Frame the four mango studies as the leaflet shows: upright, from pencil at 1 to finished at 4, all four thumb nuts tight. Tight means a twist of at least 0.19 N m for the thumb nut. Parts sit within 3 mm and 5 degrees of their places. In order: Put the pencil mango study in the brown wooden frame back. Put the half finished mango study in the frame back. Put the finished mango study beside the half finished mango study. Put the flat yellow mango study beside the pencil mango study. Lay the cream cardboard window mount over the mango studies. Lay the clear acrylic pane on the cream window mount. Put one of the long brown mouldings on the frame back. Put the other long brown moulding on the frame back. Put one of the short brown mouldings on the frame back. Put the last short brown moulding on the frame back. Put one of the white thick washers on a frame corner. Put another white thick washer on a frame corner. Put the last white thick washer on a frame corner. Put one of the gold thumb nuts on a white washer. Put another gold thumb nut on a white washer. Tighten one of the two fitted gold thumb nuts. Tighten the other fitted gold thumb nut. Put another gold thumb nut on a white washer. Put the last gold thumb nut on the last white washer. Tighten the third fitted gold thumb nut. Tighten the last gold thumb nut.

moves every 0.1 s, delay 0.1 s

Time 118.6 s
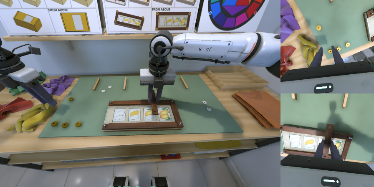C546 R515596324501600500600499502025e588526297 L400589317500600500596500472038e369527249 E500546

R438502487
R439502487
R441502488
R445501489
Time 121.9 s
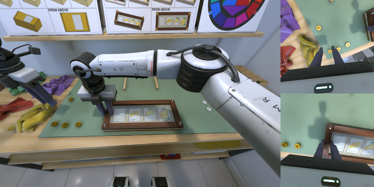C546 R462607315500600501600500502025e535533298 L400589317500600500596500472038e369527249 E500546

hold
hold
hold
R501499500 L501500501
R501495500 L507502507
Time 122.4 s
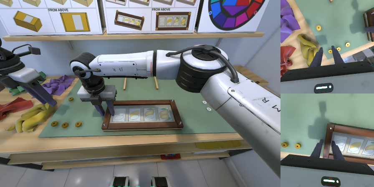C546 R462607315500600501600500502038e535533298 L400589317500600500596500472038e369527249 E500546

R501491501 L515505515
R504486501 L526510528500499500500
R510483502 L536514539
R527485505 L541515544501499500500
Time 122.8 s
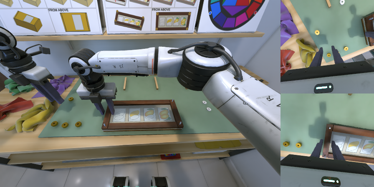C546 R463604315500600501600500502038e536531298 L406591324500600499596500473038e373525257 E500546

R546490508 L541515544501499500500e534492546
R560493510 L541515543501499500500
R566494511 L540514542501499500500
R567495511 L537513539
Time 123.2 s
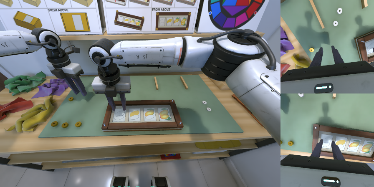C546 R481599318500600501600500502038e554527301 L424598343500600499597500474038e388521278 E500546

R567496510 L532512534501499500500
R567496510 L525509527
R567495511 L519506521
R566495511 L512504514
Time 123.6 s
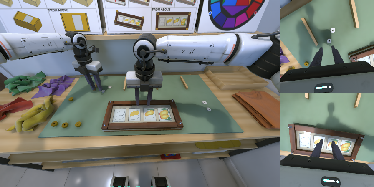C546 R509597323499600501600501502038e581526299 L438603357500600499597500476038e404525292 E500546

R566496511e549500478 L506503508501499500500
R566497511499500499500e544500476 L502501503
R565498511e541503474
R565502511e538507473
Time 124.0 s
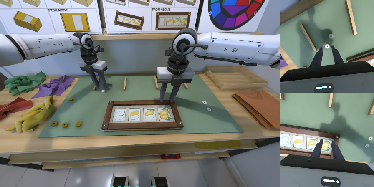C546 R538595327500600501600500502038e604527290 L442605361500600499597500476038e409526295 E500546

R566505511e534508473
R567510511e530509473
R567515511e525510475
R562516510
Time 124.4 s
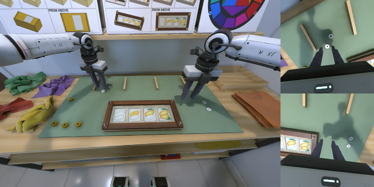C546 R567597332500600500600500503038e619530278 L441604361500600500597500476038e409526295 E500546

R555514509
R543510507
R532508506 L500500501
R520505504
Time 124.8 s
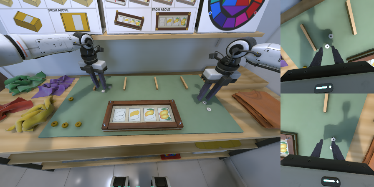C546 R591603336500600500600500502038e626534270 L441604361500600500597500476038e409526295 E500546

R512502502
R505501501
hold
R500500500
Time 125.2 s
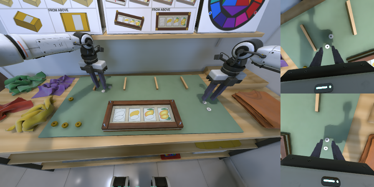C546 R597604337500600500600500502038e627535268 L442604361500600500597500476038e409526295 E500546

hold
hold
R500505501 L500505500
R499511501 L500511500
R499517501 L501517500
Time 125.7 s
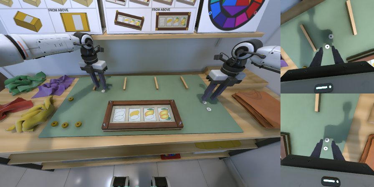C546 R597605337500600500600500502038e627535268 L442605361500600500597500476038e409527295 E500546

R499518501 L501518500
R500514500 L500514499
R500508500 L500508500
R500504500 L500504500
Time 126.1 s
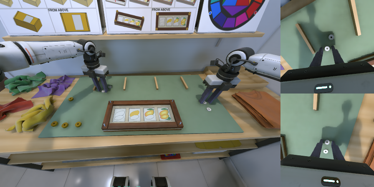C546 R597612337500600500600500502038e627538269 L442612361500600500597500476038e409530295 E500546

hold
R500500500
R500499500500500500493 L500500500500500500493
hold
R500500500
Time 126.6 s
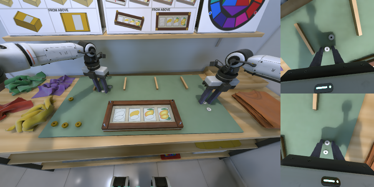C546 R597613337500600500600500502038e627538269 L442613361500600500597500476038e409530296 E500546

hold
R500500500500500500493 L500500500500500500493
hold
R500500500500500500493 L500500500500500500493
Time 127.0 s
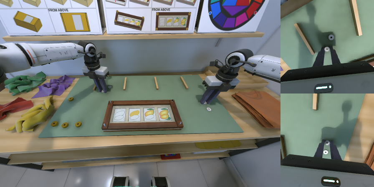C546 R597613337500600500600500502024e627538269 L442613361500600500597500476024e409530296 E500546

hold
R500500500500500500493 L499500500500500500493
hold
R500500500500500500493 L500500500500500500493
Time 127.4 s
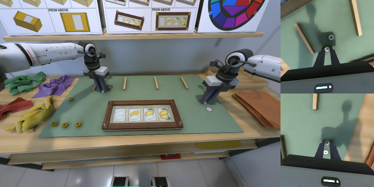C546 R597613337500600500600500502021e627538269 L442613361500600500597500476020e409530296 E500546

hold
hold
R495495499 L503495497
R487490497 L508489491
R468483494e493490509 L519482479
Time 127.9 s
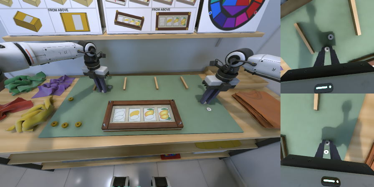C546 R595611337500600500600500502021e627538269 L443612360500600500597500476020e409530295 E500546

R450479492 L530479468e493478491
R440478489499500500500 L534479463
R437479489 L534481463
R438482489 L529485470499500499500
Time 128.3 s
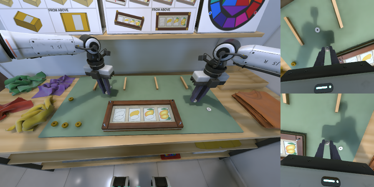C546 R574603333501600500600499502021e622533274 L455603347499600501597501476020e406522292 E500546

R443486490 L521489478
R455493492 L513493485
R467498494 L508495491
R479501496 L505498496
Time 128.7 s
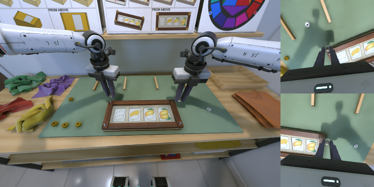C546 R552598329501600500600499502021e612530284 L463598338500600500597500477020e406517291 E500546

R487501498e494496504
R494501499 L500500500
hold
hold
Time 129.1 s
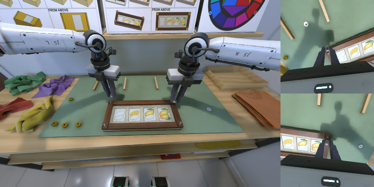C546 R547598329500600500600500502021e609529287 L464598337500600500597500476020e407517291 E500546

hold
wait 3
R500500504 L499500494
R500500508 L498500487
R499500510 L496500485
